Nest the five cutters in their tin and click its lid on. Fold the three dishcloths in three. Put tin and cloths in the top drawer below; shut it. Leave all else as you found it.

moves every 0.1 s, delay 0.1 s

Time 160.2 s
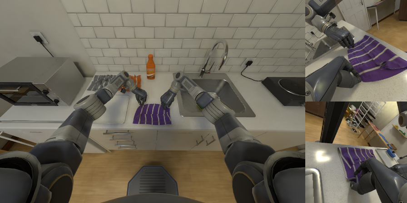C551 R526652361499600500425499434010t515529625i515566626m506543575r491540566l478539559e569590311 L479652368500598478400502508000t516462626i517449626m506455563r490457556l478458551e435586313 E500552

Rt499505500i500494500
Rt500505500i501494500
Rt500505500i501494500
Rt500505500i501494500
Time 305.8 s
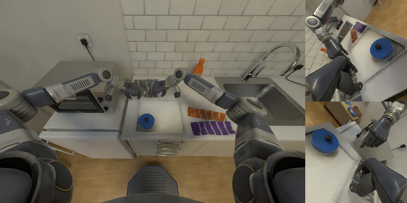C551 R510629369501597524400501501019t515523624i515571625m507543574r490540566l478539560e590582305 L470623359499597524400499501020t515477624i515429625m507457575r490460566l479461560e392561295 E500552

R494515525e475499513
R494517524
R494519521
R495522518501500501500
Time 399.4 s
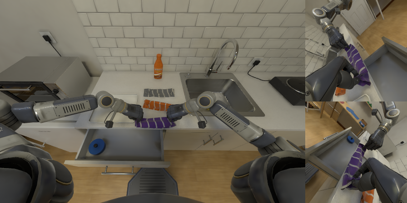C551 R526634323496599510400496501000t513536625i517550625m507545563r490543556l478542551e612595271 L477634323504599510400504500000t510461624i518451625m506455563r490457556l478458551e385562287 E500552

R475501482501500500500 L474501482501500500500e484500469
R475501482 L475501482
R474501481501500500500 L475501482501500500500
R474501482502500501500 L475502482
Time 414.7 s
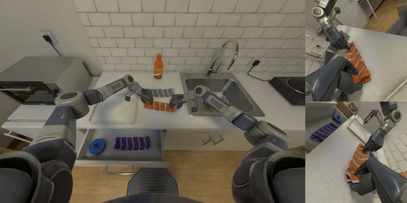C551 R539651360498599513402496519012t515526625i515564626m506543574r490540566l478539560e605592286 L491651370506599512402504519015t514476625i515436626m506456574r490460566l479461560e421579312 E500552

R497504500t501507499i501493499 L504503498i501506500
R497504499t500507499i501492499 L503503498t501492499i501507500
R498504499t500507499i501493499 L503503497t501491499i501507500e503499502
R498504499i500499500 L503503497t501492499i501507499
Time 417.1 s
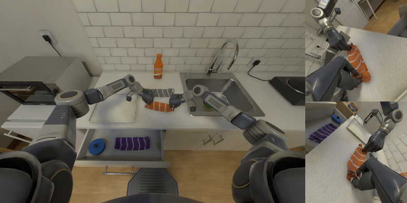C551 R537650360498599512402496519000t513540624i516554625m506545563r490541557l478541551e604592286 L493650369506599511402504520000t514465625i517449626m506455563r490458557l478459551e421578312 E500552

R500485496500499500500r500502499e504491501 L499485494500499500500r500498499
R500485494e504491502 L499485492500498500500
R500486494500499500500e504493501 L498486492t504473489
R499486495500498500500 L498486493500499500500
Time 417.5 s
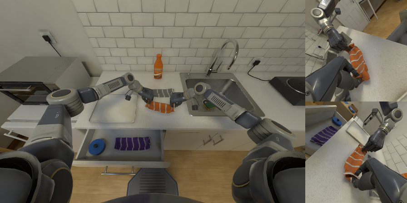C551 R537644358498599512402496518000t513540624i516554625m506545563r490543556l478542551e606589286 L492644366506599511402504518000t514465625i517449625m506455563r490457556l478458551e417575311 E500552

R499486495 L498486493500499500500
R499487495500499500500 L499488492500498500500
R500490495500499500500 L499490493
R499493496500499500500 L499493495
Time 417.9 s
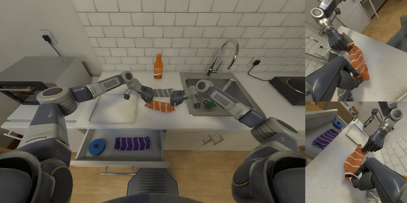C551 R537639356498599512401496516000t513540624i516554625m506545563r490543556l478542551e608587286 L492638363506599511401504516000t514465625i517449625m506455563r490457556l478458551e413572310 E500552

R499496498
hold
hold
R500500499
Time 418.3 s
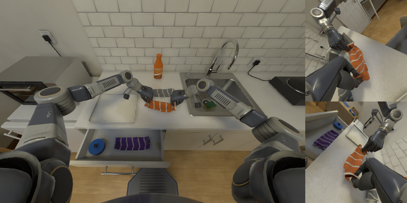C551 R537637356498599512401496516000t513540624i516554625m506545563r490543556l478542551e608586286 L492637363506599511401504516000t514465625i517449625m506455563r490457556l478458551e412571310 E500552

L499499498
hold
R498499496 L498499496e499496500
R495498492500499500500 L495498492500499500500
R491496486 L491496485500498500500
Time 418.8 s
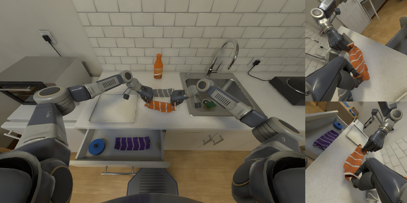C551 R536637356498599512401496516000t513540624i516554625m506545563r490543556l478542551e608586285 L492637362506599511401504516000t514465625i517449625m506455563r490457556l478458551e411570310 E500552

R487495479500498500500 L487496477500498500500
R484494475500497500500e504498496 L485495473500498500500
R483494474500497500500e504497497 L484494472500498500500
R483494475500497500500e502498498 L484494473500498500500e477491483
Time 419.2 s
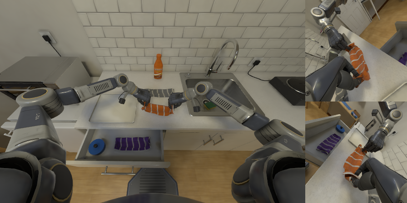C551 R531636348497599512401496512000t513540624i516554625m506545563r490543556l478542551e610586283 L487636354505599511401504513000t514465625i517449625m506455563r490457556l478458551e402568304 E500552

R484495475500498500500e501500498 L484495473500497500500e479491482
R483497476500498500500e501500499 L483496473e479493481
R482498476500498500500 L483497473499498500500e481495480
R481499476499498500500 L482499474e482497479
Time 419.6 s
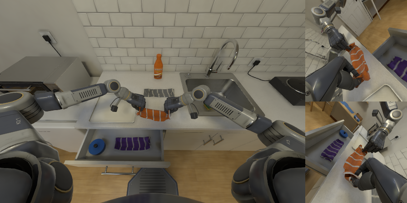C551 R524634337497599512400496509000t513540624i516554625m506545563r490543556l478542551e611586282 L479633342505599512400504509000t514465625i517449625m506455563r490457556l478458551e392564296 E500552

R480501476 L481500475500499500500e482497477
R480501476500499500500 L480501475500499500500e483497476
R480501476500498500500 L480501475499499500500e484497475
R480501477 L481501475499499500500e485497474
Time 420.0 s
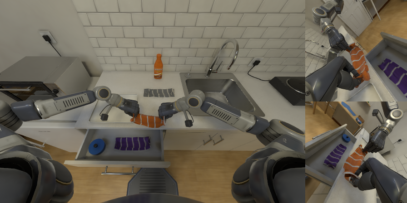C551 R515634327497599512400496507000t513540624i516554625m506545563r490543556l478542551e610586284 L471633331505599512400504507000t514465625i517449625m506455563r490457556l478458551e384562285 E500552

R481501477500499501500 L481501475t504473489
R481501476500499501500 L481501475500498500500
R480501476499498500500 L481501474
R481501477 L481501474499499501500
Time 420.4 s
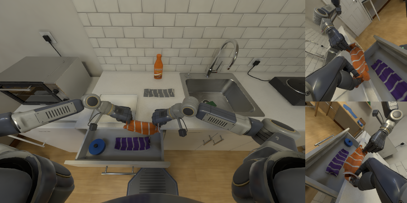C551 R506635317496599511400496505000t513540624i516554625m506545563r490543556l478542551e607588286 L462634320505599511400504505000t514465625i517449625m506455563r490457556l478458551e377562272 E500552

R481501477500499500500 L481501475499499501500e491495469
R481501476500499500500 L481501475499499500500e493495468
R481501477500499500500 L481501475499499500500e495496467
R481502477500498500500 L481502475e496497465
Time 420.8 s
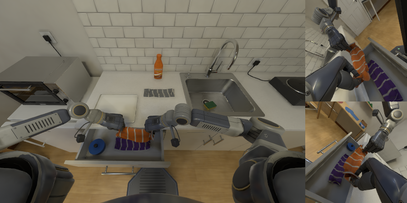C551 R498635307496599511400496503000t513540624i516554625m506545563r490543556l478542551e602592290 L454635309505599511400504503000t514465625i517449625m506455563r490457556l478458551e373560257 E500552

R483504478 L481502476500499500500e498496464
R485509480 L483506477
R488515483 L486512480499499500500
R491521486 L490519484
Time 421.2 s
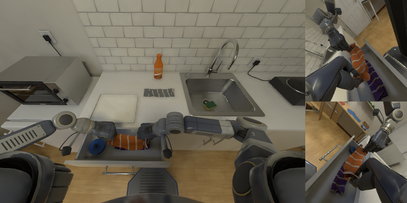C551 R490637297496599510400496501000t513540624i516554625m506545563r490543556l478542551e595597293 L445636299505599511400504501000t514465625i517449625m506455563r490457556l478458551e373559240 E500552

R493525489 L492524487
R495527491 L493527490500500501500
R497527493 L495528492e502513498
R499528495 L497529494e502514502
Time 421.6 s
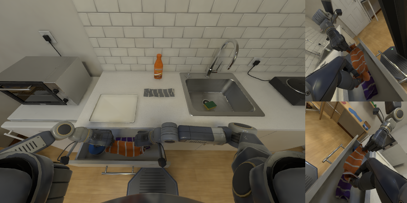C551 R486648292496599510400496501000t513540624i516554625m506545563r490543556l478542551e591604290 L441647293504599510400504501000t514465625i517449625m506455563r490457556l478458551e374565234 E500552

R500529498 L499530497e502517504
R501529499 L501531498e503520505
R501529499 L501531499e504522503
R501529499 L501530499e505521504
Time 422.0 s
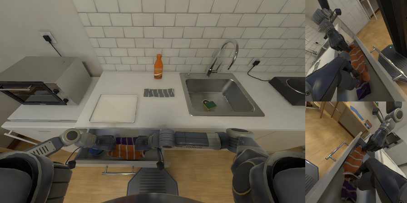C551 R485662291496599510400496501000t513540624i516554625m506545563r490543556l478542551e591607286 L440661291504599510400504501000t514465625i517449625m506455563r490457556l478458551e375573235 E500552

R501529499 L500530499e505519504
R501525499 L500525499e505517503
R501518498 L501518499e504513502
R501510499 L501510499e502507502
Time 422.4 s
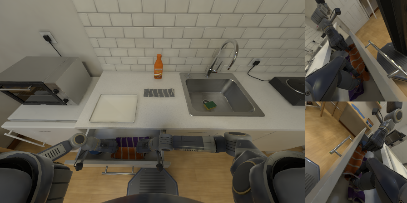C551 R485673291496599510400496501000t513540624i516554625m506545563r490543556l478542551e590610284 L440673291504599510400504501000t514465625i517449625m506455563r490457556l478458551e377582236 E500552

hold
R501500499 L500500499
hold
hold
hold
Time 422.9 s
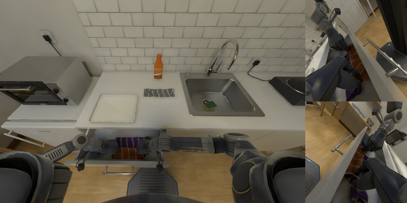C551 R485677291496599510400496501000t513540624i516554625m506545563r490543556l478542551e589611283 L440677291504599510400504501000t514465625i517449625m506455563r490457556l478458551e378583236 E500552

hold
R502500499 L502499500
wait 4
R501501499 L500502499
R501504499 L500504499
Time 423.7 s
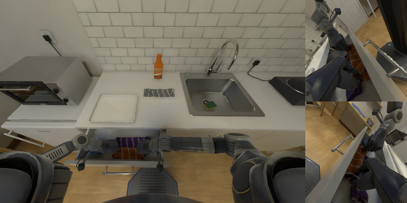C551 R486677291496599510400496501000t513540624i516554625m506545563r490543556l478542551e589610283 L440677291504599510400504501000t514465625i517449625m506455563r490457556l478458551e378583237 E500552

R501507500 L501507499
R500509499 L501509499
R500510499 L500510499
R501511499 L500510499
